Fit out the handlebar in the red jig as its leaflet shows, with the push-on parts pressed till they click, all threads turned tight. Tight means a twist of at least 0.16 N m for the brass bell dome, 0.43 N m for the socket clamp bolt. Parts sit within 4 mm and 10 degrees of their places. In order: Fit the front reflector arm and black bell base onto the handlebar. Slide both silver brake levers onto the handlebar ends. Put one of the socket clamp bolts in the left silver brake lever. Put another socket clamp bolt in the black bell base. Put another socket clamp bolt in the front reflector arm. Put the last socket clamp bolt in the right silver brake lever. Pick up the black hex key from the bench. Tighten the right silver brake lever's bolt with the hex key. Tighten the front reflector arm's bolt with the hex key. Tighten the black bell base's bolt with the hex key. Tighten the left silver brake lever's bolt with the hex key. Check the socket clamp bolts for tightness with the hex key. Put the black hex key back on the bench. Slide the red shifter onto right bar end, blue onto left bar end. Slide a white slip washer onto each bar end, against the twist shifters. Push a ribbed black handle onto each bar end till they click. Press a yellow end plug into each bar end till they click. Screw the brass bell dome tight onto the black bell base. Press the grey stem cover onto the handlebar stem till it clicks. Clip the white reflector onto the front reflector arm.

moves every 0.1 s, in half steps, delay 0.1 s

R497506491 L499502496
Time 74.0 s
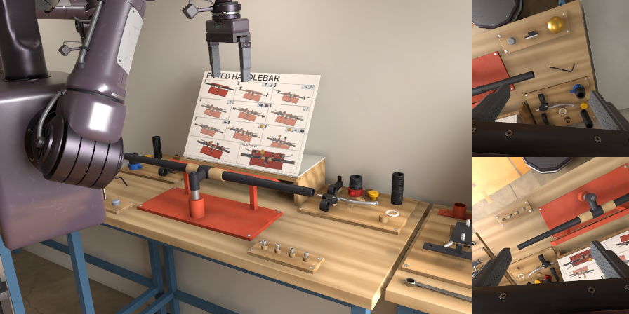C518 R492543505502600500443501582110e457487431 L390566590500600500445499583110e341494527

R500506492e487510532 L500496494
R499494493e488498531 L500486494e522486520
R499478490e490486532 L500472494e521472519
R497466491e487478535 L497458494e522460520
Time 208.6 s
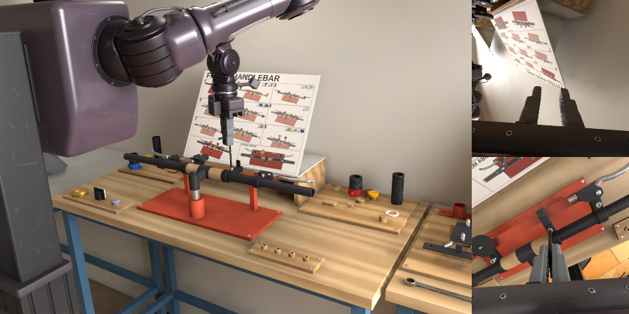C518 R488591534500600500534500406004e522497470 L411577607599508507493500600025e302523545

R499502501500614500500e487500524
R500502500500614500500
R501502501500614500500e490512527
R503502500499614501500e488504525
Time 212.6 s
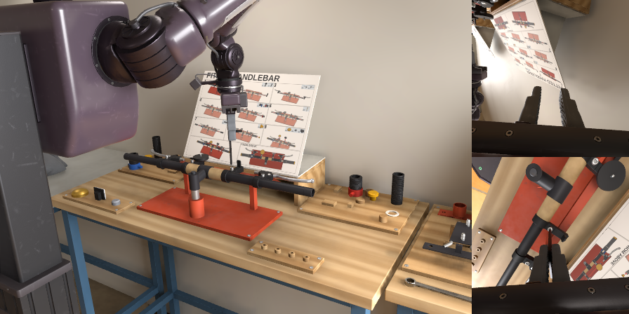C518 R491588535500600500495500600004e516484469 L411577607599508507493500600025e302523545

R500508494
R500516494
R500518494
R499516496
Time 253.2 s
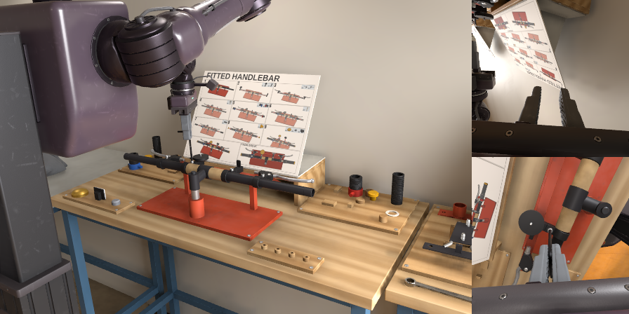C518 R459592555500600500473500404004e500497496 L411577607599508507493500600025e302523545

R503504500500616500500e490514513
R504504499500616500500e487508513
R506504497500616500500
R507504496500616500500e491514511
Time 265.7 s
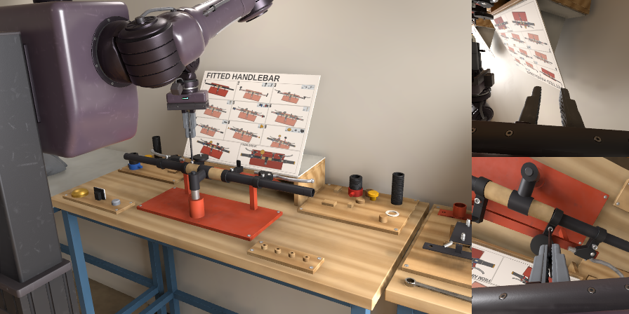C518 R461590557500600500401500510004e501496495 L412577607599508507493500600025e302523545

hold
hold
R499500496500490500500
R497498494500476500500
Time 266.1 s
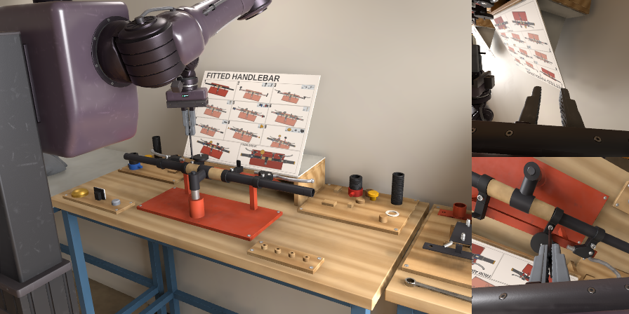C518 R461589557500600500400500508004e501496495 L411577607599508507493500600025e302523545

R496494493500456500500
R497490491500434500500
R497486491500414500500e474478508
R494484491500398500500e469470508
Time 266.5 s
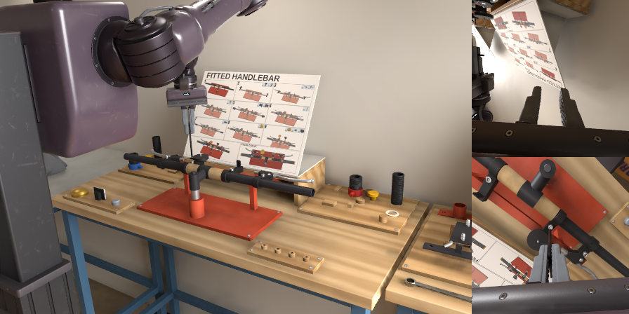C518 R460588557500600500403500476004e500493495 L411577607599508507493500600025e302523545

R494480491500390500500e467470507
R493482493500388500500e467474507
R490488493500388500500e465478509
R489494494500390500500e462482512
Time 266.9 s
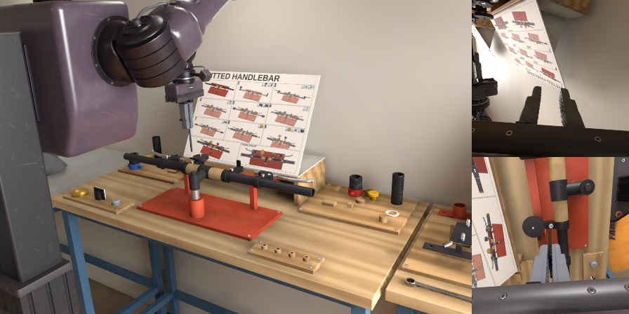C518 R459584556500600500451500413004e495484493 L411577607599508507493500600025e302523545

R487498498500390500500e459486515
R484500498500388500500e457488516
R483502500501388501500e456488515
R486502500501388501500
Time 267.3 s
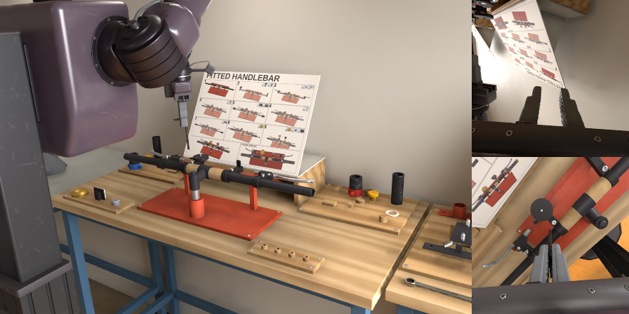C518 R456583556500600500543500410004e486476492 L411577607599508507493500600025e302523545

R489500503500388500500
R489500503500388500500
R490500504501388501500e476514521
R490500504501388501500e494528525
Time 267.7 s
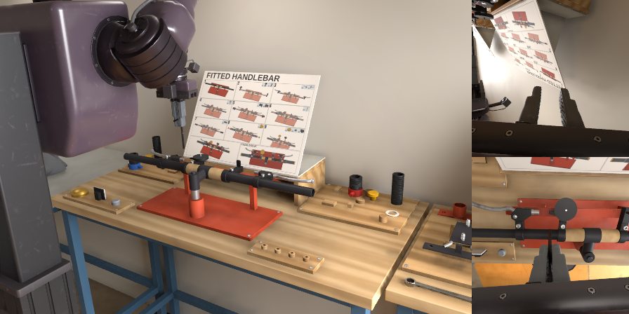C518 R453583558500600500596500473004e479472492 L411577607599508507493500600025e302523545

R489502506500388500500e493530530
R490502507500388500500e488530531
R487502507500390500500e488532528
R486502508501394501500e488532528
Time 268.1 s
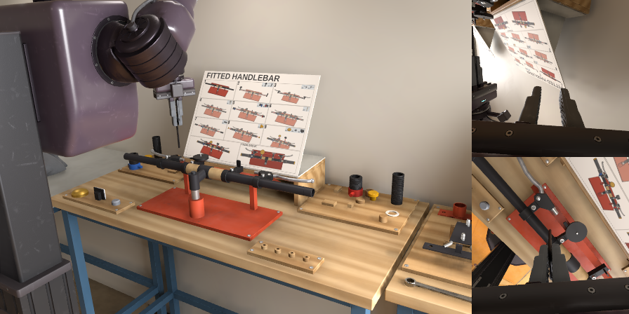C518 R451583560500600500589500546004e479474494 L412577607599508507493500600025e302523545

R487502507500406500500e484526527
R491502506500420500500e484526527
R494502503500436500500e487528524
R496500501500450500500e491530523
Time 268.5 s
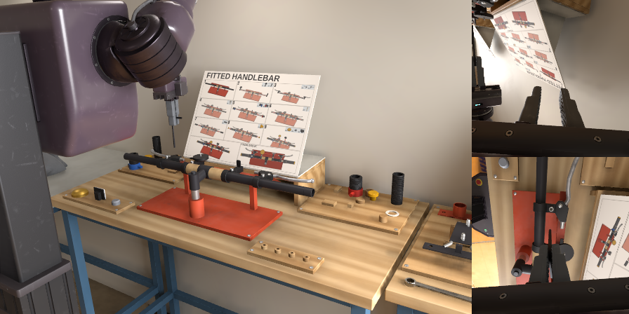C518 R448583563500600500531500595004e477476497 L411577607599508507493500600025e302523545

R496500499500466500500
R497502497500480500500
R499502496500490500500
hold
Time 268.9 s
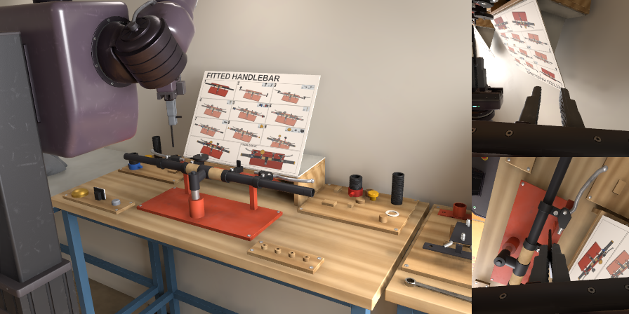C518 R448583564500600500509500600004e477477497 L412577607599508507493500600025e302523545

hold
R492504500
R483510505e487538532
R473516512e485552539
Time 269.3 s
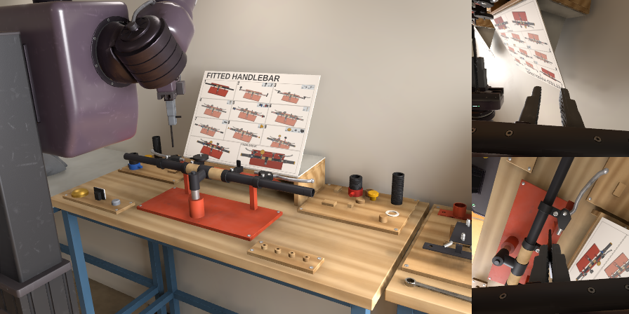C518 R446583565500600500507500600004e476479499 L412577607599508507493500600025e302523545

R470522512e478556541
R480522505e481550532
R493518498e490540524
R500512494
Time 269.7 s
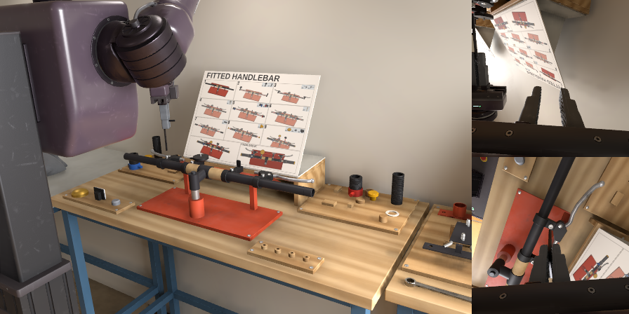C518 R441587568500600500507500600004e475485503 L411577607599508507493500600025e302523545

hold
hold
hold
R500508494
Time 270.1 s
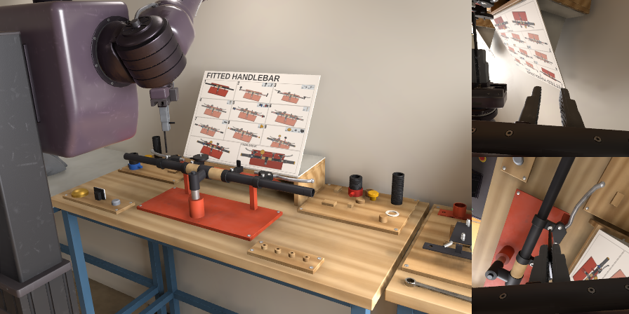C518 R442588568500600500507500600004e475485503 L412577607599508507493500600025e302523545

R500514494
R500518494
R500516494
R500510494
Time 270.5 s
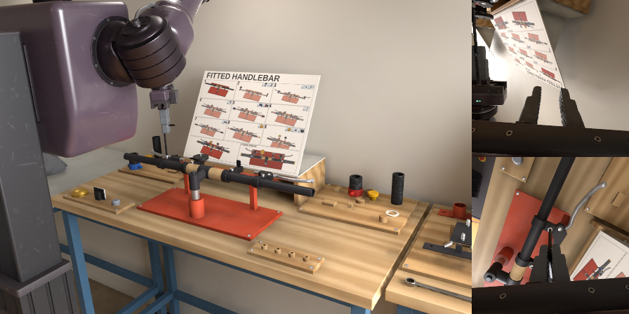C518 R441591568500600500507500600004e475487504 L411577607599508507493500600025e302523545

hold
hold
R500502492500546500500
R499502487500592500500
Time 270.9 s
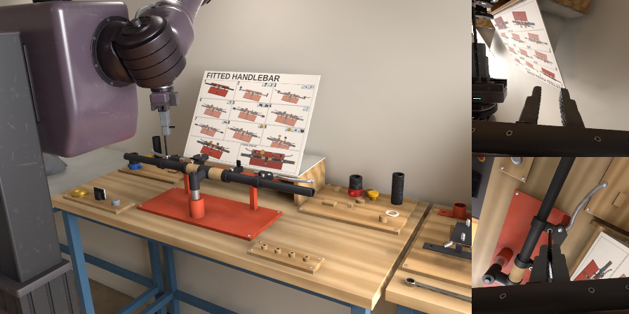C518 R441591568500600500521500598004e476488505 L411577607599508507493500600025e302523545

R499504487500608500500
R497504489499608501500
R494504489499608501500
R494504489500608500500
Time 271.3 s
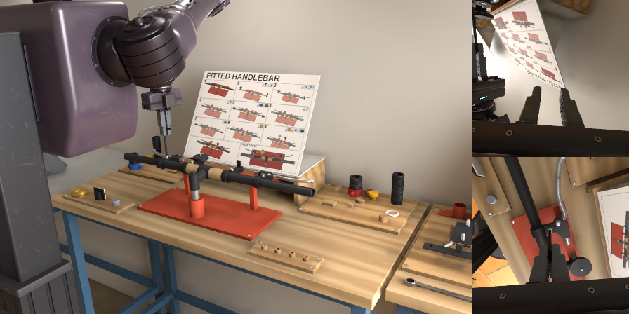C518 R441591567500600500580500560004e480494506 L412577607599508507493500600025e302523545

R493504490500608500500
R493504493499608501500e487526513
R493504493499608501500e479508510
R493504496500608500500e480514511
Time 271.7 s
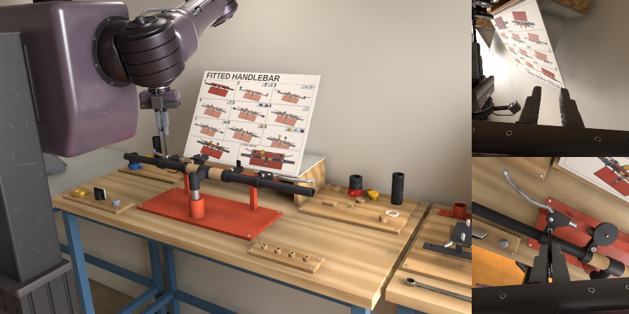C518 R439591567499600500596501472004e482499507 L412577607599508507493500600025e302523545

R493504496500608500500e479516512
R494504497500608500500e477512511
R496504499499608501500e479518512
R497504500499608501500e479518512
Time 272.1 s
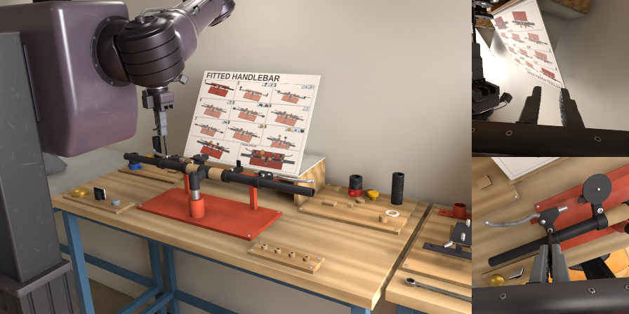C518 R438591568500600500544500410004e480499508 L411577607599508507493500600025e302523545

R499504499500608500500e480518511
R499504499500608500500e481516510
R501504499500608500500e479512510
R501504499500608500500e481516510
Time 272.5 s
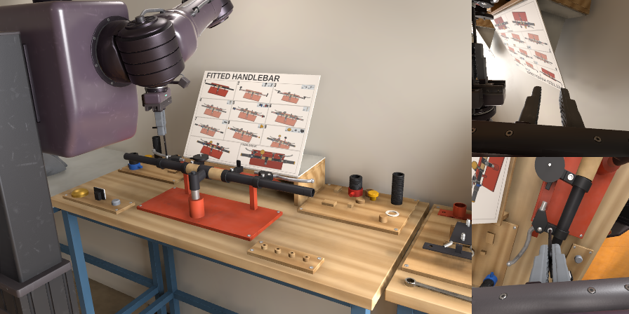C518 R438591569500600500474500403004e480500508 L411577607599508507493500600025e302523545

R504504499500608500500e484518510
R506504497499608501500e483512508
R507504496499608501500e486514508
R506504494500608500500e487520510
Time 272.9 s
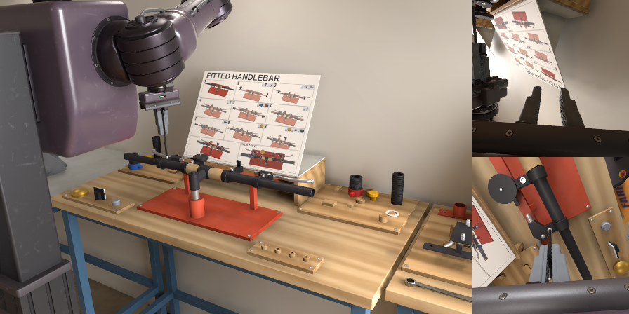C518 R439591570500600500407499462004e479500508 L411577607599508507493500600025e302523545

R507504493500608500500e490524510
R506502492500598500500
R504494493500556500500
R501484496500502500500e474490505
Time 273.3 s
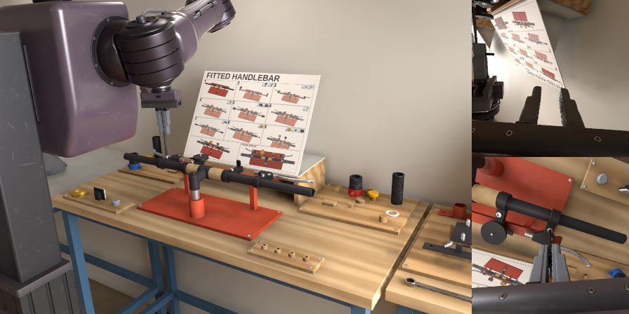C518 R440591570500600500403500525004e481502508 L411577607599508507493500600025e302523545

R499478496500446500500e467468501
R493482493500404500500e463470502
R494492491500388500500e465480504
R496500490500386500500e469492505
